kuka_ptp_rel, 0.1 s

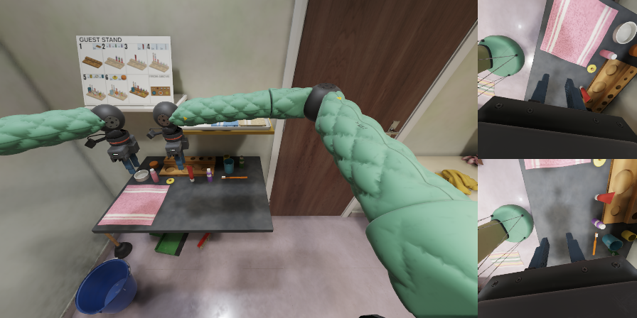R joints 97 15 -96 101 -85 85 -4, 688 149 289, 0 -1 -100, 100 -1 0, 34. L joints 103 62 -104 116 94 -85 -38, 691 333 288, 0 0 -100, 100 -1 0, 33. Torso joints 736. Base. Head -9 37. Camera 150 -8 708, 78 -12 -61, -15 -99 0

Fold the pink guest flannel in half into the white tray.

R: PTP_REL {A1 -1.05, A2 -1.61, A3 -0.61, A4 -1.57, A5 -1.08, A6 -0.79, A7 0.79}
L: PTP_REL {A1 -1.34, A2 0.87, A3 -0.28, A4 -0.91, A5 -1.21, A6 1.17, A7 -2.32}
